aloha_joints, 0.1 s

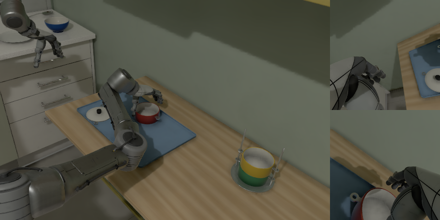R joints 70 27 -56 69 27 -83 75, 859 -145 56, 14 -6 -99, 90 -40 15, 104, tips 8 -18 129, 25 121 130, 7 121 130, -11 121 127. L joints 96 66 -66 91 -100 81 -133, 666 197 271, 0 0 -100, -100 0 0, 104, tips 9 10 133, 25 -112 135, 6 -113 135, -11 -113 131. Torso joints 593. Base. Camera -154 -698 830, 75 34 -56, 45 -89 7
[1.681, 1.148, -1.144, 1.585, -1.741, 1.420, -2.313, 1.00, 0.009, 0.010, 0.133, 0.025, -0.112, 0.135, 0.006, -0.113, 0.135, -0.011, -0.113, 0.131, 1.223, 0.473, -0.983, 1.205, 0.466, -1.446, 1.307, 1.00, 0.008, -0.018, 0.129, 0.025, 0.121, 0.130, 0.007, 0.121, 0.130, -0.011, 0.121, 0.127, 0.593, 0.000, 0.000, 0.000]

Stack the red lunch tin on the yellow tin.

[1.681, 1.148, -1.143, 1.585, -1.741, 1.420, -2.313, 1.00, 0.009, 0.010, 0.133, 0.025, -0.112, 0.135, 0.006, -0.113, 0.135, -0.011, -0.113, 0.131, 1.185, 0.471, -1.009, 1.223, 0.391, -1.416, 1.351, 1.00, 0.007, -0.017, 0.129, 0.025, 0.114, 0.133, 0.007, 0.117, 0.132, -0.011, 0.120, 0.127, 0.593, 0.000, 0.000, 0.000]
